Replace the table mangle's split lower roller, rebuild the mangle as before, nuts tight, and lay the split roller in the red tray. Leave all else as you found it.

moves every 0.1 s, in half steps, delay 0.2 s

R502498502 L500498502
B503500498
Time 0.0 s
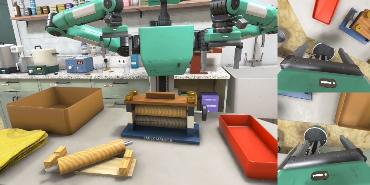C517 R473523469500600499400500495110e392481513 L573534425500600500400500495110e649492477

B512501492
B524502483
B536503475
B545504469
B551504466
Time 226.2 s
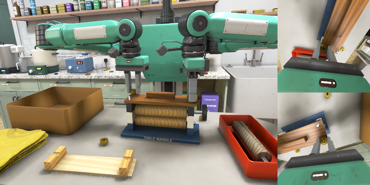C517 R493551416500600500413500550025e408497454 L538549390500600500512500599025e629505410

R501498502501614502500 L501498504501620502500
R503498501499614503500 L501498504501624502500
R503498501499614503500e504482501 L501498504500624500500
R503498501501614502500 L501498504500626500500
R503498501501614502500 L501498504500624500500
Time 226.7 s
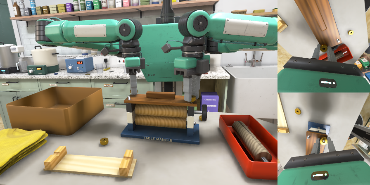C517 R492551416500600500499500600025e408493454 L538550390500600500585500553025e629506410

R503498501501614502500 L501498504501624502500
R503498501498614501500e504484501 L501498504501624502500e496502501
R503498501499616503500 L501498504500624500500
R503498501499614503500e506482500 L501498504500624500500
R503498501501614502500 L501498504501624502500
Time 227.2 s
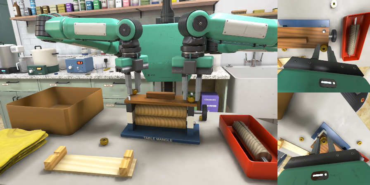C517 R492551416500600500586500551025e409488455 L538550390500600500585500447025e628508410

R503498501501616502500e507478502 L501498504501624502500
R503498501499614503500 L501498504500622500500
R503498501499612503500 L501498504500622500500
R503498501501612502500 L501498504502622499500
R503498501501616502500e511478500 L501498504500622500500
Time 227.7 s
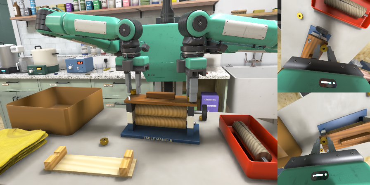C517 R492551416500600500583500444025e410482456 L538550390500600500479499402025e628510409

R503498501501616502500 L501498504501622502500
R503498501501612502500 L501498504503622501500
R503498501501604502500 L501498504502624499500
R503498501501562502500 L501500504500620500500e500500500
R503498501500522500500e508492497 L501500504500610500500
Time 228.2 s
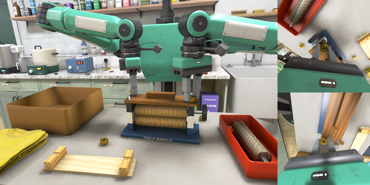C517 R492551416500600500495500400025e412477457 L538550390500600500403500476025e628511409

L501498504500568500500
R503498501500500500500 L501498504500526500500
hold
hold
L501498504500548500500
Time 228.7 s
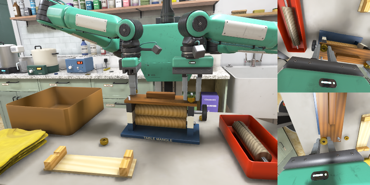C517 R492551416500600500485500401025e412475457 L538550390500600500404500528025e628510409

L501500504500596500500
L501500504500618500500
L501500504500614500500
L501498504502572499500
L501498504502528499500
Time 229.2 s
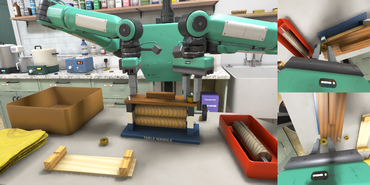C517 R492551416500600500485500401025e412475457 L538550390500600499442500581025e628511409

hold
hold
R503498501500498500511
hold
hold
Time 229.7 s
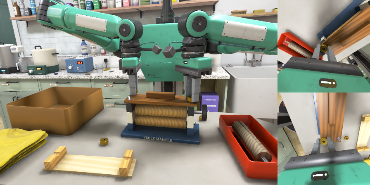C517 R492551416500600500485500401025e412475457 L538550390500600500461500592025e628511409

hold
R501498504500492500500
R501498504500452500500
R499500503499406498500
R499500503499384498500
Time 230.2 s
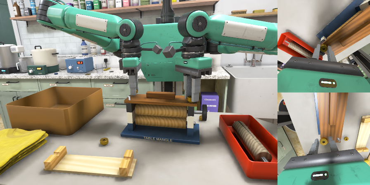C517 R493551416500600500491500400036e412475457 L538550390500600500461500592025e628511409

R501498502499380498500e495524493
R501496502500378500500
R501498502500378500500
R501500504499378498500e494522496
R501498504499380498500 L501498504501500502511
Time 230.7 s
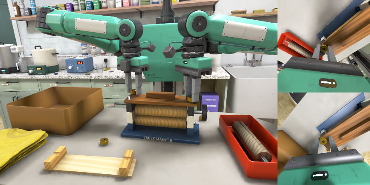C517 R493551416500600500583500444036e410481456 L538550390500600500461500592025e628511409

R499498503499380498500
R499498503499380498500 L501500502500492500500
R501500502499378498500e498522494 L500500500500450500500
R501500502499378498500 L500498500500406500500
R501498502499378498500e501516496 L501498502500384500500
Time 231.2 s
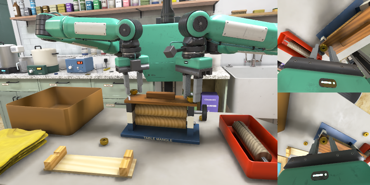C517 R492551416500600500588500548036e409488455 L538550390500600500455500589036e628512409

R501498502499380498500 L501498504499380498500
R501498502500380500500 L501498504499378498500
R501498502500378500500e500518494 L501498502500378500500
R501498502499378498500 L501498502500380500500
R501498502499378498500e497512499 L501498502500378500500
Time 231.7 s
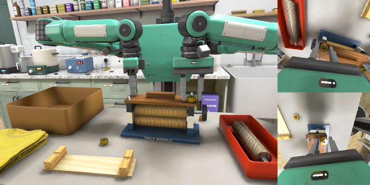C517 R493551416500600500496500600036e408492454 L538550390500600500400500505036e628511409

R501500502499380498500 L499498503500378500500
R501498502499380498500 L501498502500378500500e500494500
R501498502500378500500 L501498502500378500500
R501498502500378500500 L501498502499380498500
R501502504500378500500 L501500502499378498500
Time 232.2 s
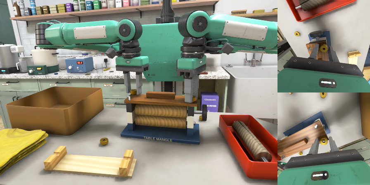C517 R492551416500600500409500541036e408496454 L538550390500600500451500413036e628510409

R501498502499378498500e498510501 L501498502498378501500
R499498503499380498500 L501498502498380501500e503494501
R501496502499386498486 L501498504500378500500
R501498502500426500500 L501496502499378498500
R501500502500480500500 L501500502500378500500
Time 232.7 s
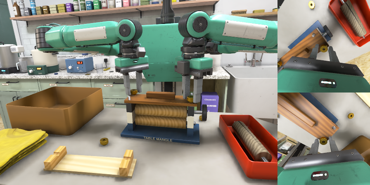C517 R492551416500600500422500437036e407499453 L538550390500600500556500417036e628509410

R500500500501544502500 L501498502500376500500
R500500500501594502500 L501498502500378500500
R501500502499620503496e499484503 L501498502499378498500
R501500502498624501500 L501500502500378500500
R501500502499624503500 L501498502500378500500e496490499
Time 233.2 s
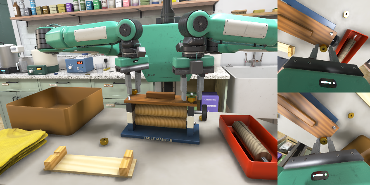C517 R493551416500600500411500455025e408500453 L538550390500600500599500513036e628508410

R501500502501622502500 L501498502500378500500
R501500502501622502500 L501498502500378500500
R500500500500622500500e503486501 L501500502500386500486
R501500502501622502500 L501498502502428499500
R501500502501624502500 L501498502502480499500
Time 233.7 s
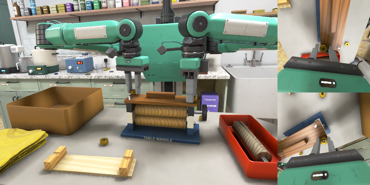C517 R493551416500600500421500561025e408496454 L538550390500600500533500594035e629506410

R501500502501624502500 L501498504500544500500
R501500502501622502500e504484501 L501498504500594500500
R501500502501622502500 L501498504500618500496
R501500502501622502500 L501498504500624500500
R501500502501622502500 L501498504500624500500
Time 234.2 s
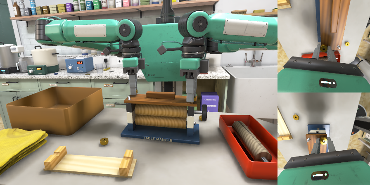C517 R493551416500600500519500598025e408492454 L538550390500600500553500585025e629506410

R501500502501622502500e508482499 L501498504500624500500
R501500502501622502500 L501498504500624500500
R501500502501624502500 L501498504501624502500
R501500502501622502500e509478501 L501498504501624502500e498502501
R501500502501620504500 L501498504501624502500
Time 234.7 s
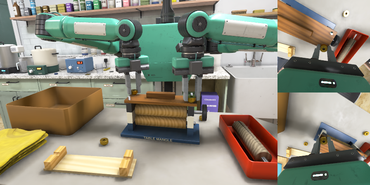C517 R492552416501600500597499526025e409487455 L538550390500600500600500490025e628508410

R501500502501622504500 L501498504501624502500
R503500501501622502500 L501498504500622500500
R503500501501622502500 L501498504500624500500
R503500501501622502500e511476500 L501498504500624500500
R503500501501622502500 L501498504502624499500
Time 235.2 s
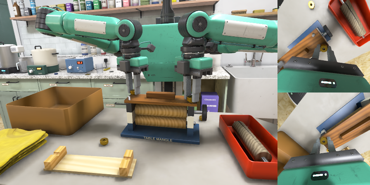C517 R492552416501600500567499425025e410482456 L538550390500600499536499407025e628509410

R503500501501612502500 L501498504503624501500
R503498501501570502500 L501498504503622501500
R503498501501528502500 L501498504500622500500
L501498504500622500500
L501498504500614500500
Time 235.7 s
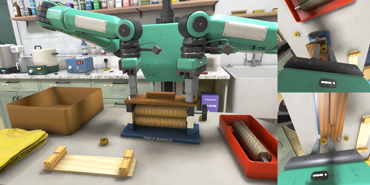C517 R492552416500600500486500401025e411476457 L538550390500600500432500426025e628511409

L501498504500574500500e500498500
hold
L501498504502506499500
hold
hold
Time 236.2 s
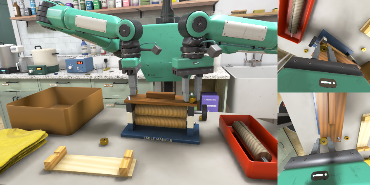C517 R492552416500600500484500401025e412476457 L538550390500600500401500483025e628511409

L501498504500548500500
L501498504500598500500
L501498504501620502500
L501498504501624502500
L501498504500622500500
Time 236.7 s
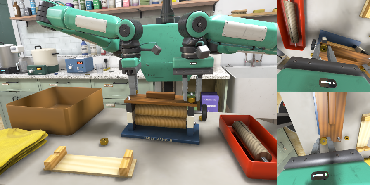C517 R492552416500600500484500401025e412476457 L538550390500600500404500528025e628511409

L501498504500612500500
L501498504500574500500
L501498504500530500500
hold
hold
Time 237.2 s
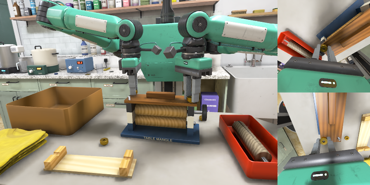C517 R492552416500600500484500401025e412476457 L538550390500600500460500591025e628512409

R503498501500498500511
hold
hold
hold
R501498504500492500500
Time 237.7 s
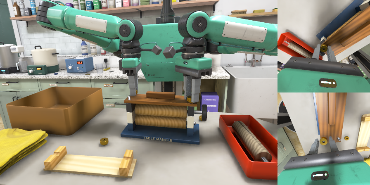C517 R492552416500600500485500401036e412476457 L538550390500600500461500592025e628512409

R501498504499450498500
R501498502499406498500e494520496
R501498502499384498500
R501498502500380500500
R499498503500380500500e495524493
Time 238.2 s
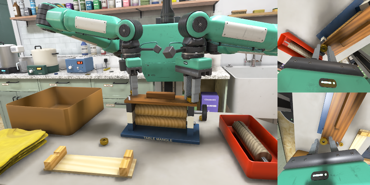C517 R492552416500600500530500405036e411478457 L538550390500600500461500592025e628512409

R499498503499378498500
R501498504499378498500e494522496
R501500504499380498500 L501498504500500500511
R501500502499378498500
R501498502499380498500e496520495 L501498502500492500500
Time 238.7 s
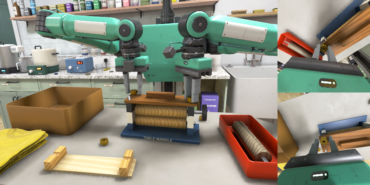C517 R492552416500600500599500485036e409484456 L538550390500600500461500592027e628512409

R501498502499380498500 L501498502500450500500
R501498502499378498500 L501498502500406500500
R501500502499378498500e499518496 L501500502500382500500e498494501
R501498502499380498500 L501498502500380500500
R501498502499378498500 L501498502500378500500
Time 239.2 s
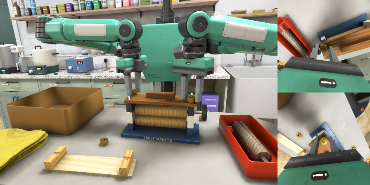C517 R493552416500600500558500581036e408490455 L538550390500600500424500565036e628512409

R501498502499380498500e501516496 L501498502500380500500
R499500503500378500500 L501498502500378500500
R501498502498380501500 L501498502500380500500
R501498502499378498500e501516496 L501498502500378500500
R501498502499378498500 L501498502500378500500
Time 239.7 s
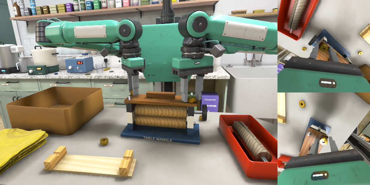C517 R492552416500600500444500583036e408495454 L538550390500600500412500452036e628511409

R501498502499378498500 L501498502500378500500
R501500504500378500500e501514496 L501500502500378500500
R501500502500380500500 L501498502500378500500
R501498502500378500500 L501498504499378498500e500494500
R501498502499376498500 L501498504499378498500
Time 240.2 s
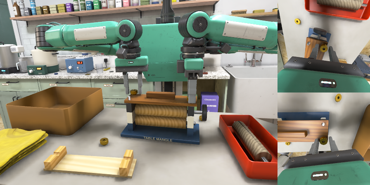C517 R492552416500600500400500498036e407498453 L538550390500600500493500400036e628510409

R501498502499386498486e501510497 L501498502500378500500
R499498503500428500500 L501498502500378500500
R501498502500480500500 L501498502500378500500
R499498503500544500500 L501498502500378500500
R499498503501594502500 L499498503499378498500e500492500
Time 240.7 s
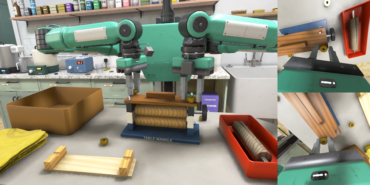C517 R493552416500600500437500423025e407500453 L538550390500600500591500459036e628509410

R499498503501618502496 L501498502499380498500
R501498502499624503500 L499498503500380500500
R501498502499624503500e501484502 L501500502500378500500
R501498502501620502500 L501498502500380500500
R499498503501620502500 L501498502500378500500e496490499
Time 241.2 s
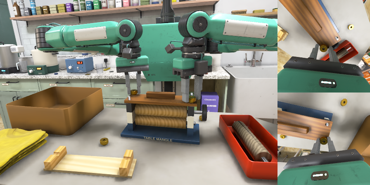C517 R493552416500600500400500500025e407499453 L538550390500600500584500555036e629507410

R499498503501622502500 L501498502499386498486
R499498503501622502500 L501498502499426498500
R499498503501620502500e504484501 L501498502500482500500
R501498502501622502500 L501498504501546502500
R501498502501622502500 L501498504501594502500
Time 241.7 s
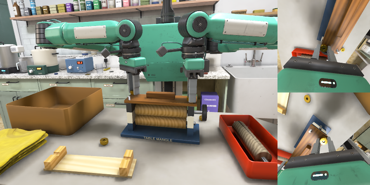C517 R493552416501600500465500594025e408494454 L538550390500600500513500599025e629505410

R501498502501620502500e504484501 L501498504500616500496
R501498502501620502500 L501498504500622500500
R501498502501622502500 L499498504500624500500
R501498502501622502500e504482501 L501498504500624500500
R501498502501622502500 L501498504500624500500
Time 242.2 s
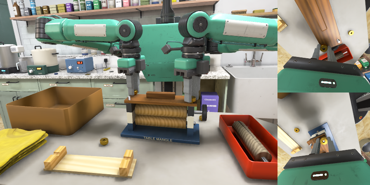C517 R493552416500600500560500580025e408490455 L538550390500600500584500554025e629507410

R501498502501620502500 L501498504500622500500
R501498502501622502500 L501498504500624500500
R501498502499622503500e507480502 L501498504501624502500
R501498502499620503500 L501498504501622502500
R501498502501620502500e511478500 L501498504500622500500e498500501
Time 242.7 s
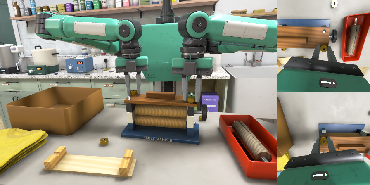C517 R492552416501600500598499482025e409486455 L538550390500600500585500448025e628509410

R501498502501622502500 L501498504500624500500
R501498502501620502500 L501498504500622500500
R503498501501622502500e511476500 L501498504500622500500
R503498503501614502500 L503498503500622500500
R503498501501572502500 L503498503500622500500
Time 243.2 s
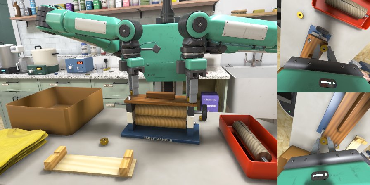C517 R492552416500600499529499404025e410480457 L538550390500600500492500400025e628510410

R503498501502528499500 L503498503500622500500
L501498504500622500500
L501498504500614500500
R503498501500500500500 L501498502500574500500
hold
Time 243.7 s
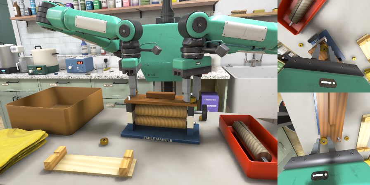C517 R492552416500600500486500401025e412477457 L538550390500600500407500463025e628511409

L501498502502504499500
hold
L501498502500500500500
L501498502500508500500
L501498502500550500500
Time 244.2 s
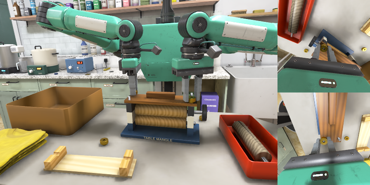C517 R492552416500600500485500401025e412477457 L538550390500600500401500484025e628511409

L501498502500594500500
L501498502501614502500
L501498502501620502500
L501498502501622502500e499500498
L501498502501614502500
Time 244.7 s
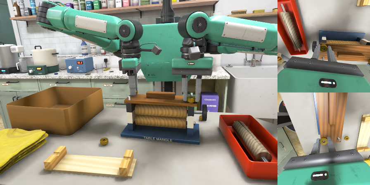C517 R492552416500600500485500401025e412477457 L538550390500600500413500549025e628512409

L501498502501572502500
L501498502500528500500
hold
hold
L501498502500500500510
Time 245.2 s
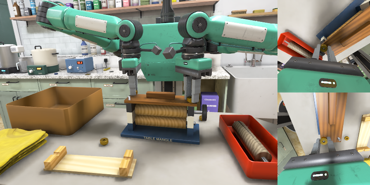C517 R492552416500600500485500401025e412477457 L538550390500600500461500592025e628512409

hold
hold
hold
R503498501500500500510 L501500504500490500500
L501500504500450500500
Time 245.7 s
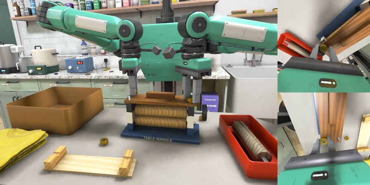C517 R492552416500600500485500401025e412477457 L538550390500600500461500592035e627512409

R501498504500490500500 L503498501500406500500
R499500504499450498500 L503498501500384500500
R499500503499406498500 L501498502500380500500
R501498502499382498500e496524495 L499498503500378500500
R501498502500378500500e501510496 L499498503499378498500e500492500
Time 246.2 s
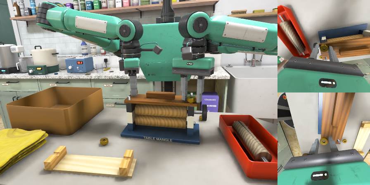C517 R492552416500600500508500400035e411478457 L538550390500600500412500548035e628512409

R501498502500380500500 L501498504499378498500
R501498502499378498500 L501496502498376501500
R499498503499380498500 L501500502500380500500
R499498503499376498500 L501498502500378500500
R499498503499376498500 L501498502500378500500
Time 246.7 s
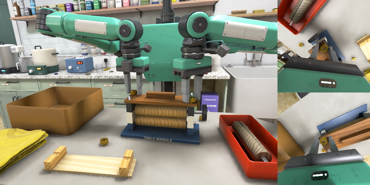C517 R492552416500600500593500462035e410483456 L538550390500600500418500442035e628511409

R501500502499378498500e497518497 L501498502500378500500
R501500502499378498500 L501498502499378498500
R501498502499380498500 L501498502499378498500e500492500
R501498502499380498500 L501498502500378500500
R501498502497380499500 L501498502500380500500
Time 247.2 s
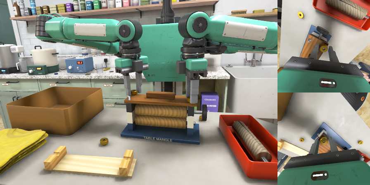C517 R492552416500600500574500567035e408489455 L538550390500600500516500401035e628510409

R501498502500376500500e501514496 L501500502499378498500
R501498502500380500500 L501498502499380498500
R501498502499380498500 L501498504500380500500
R501500504499378498500e499518496 L501498504500378500500
R501498502499378498500 L501498502499378498500
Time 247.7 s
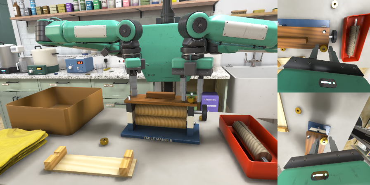C517 R492552416500600500463500593035e408494454 L538550390500600500598500480035e628509410

R501498502500378500500 L501498502499378498500
R499498503500378500500e501514496 L501498502500378500500e499490503
R501500502500378500500 L501498502500378500500
R501498502499380498500 L501498502499380498500
R501498502499378498500e499512498 L501498502499386498483
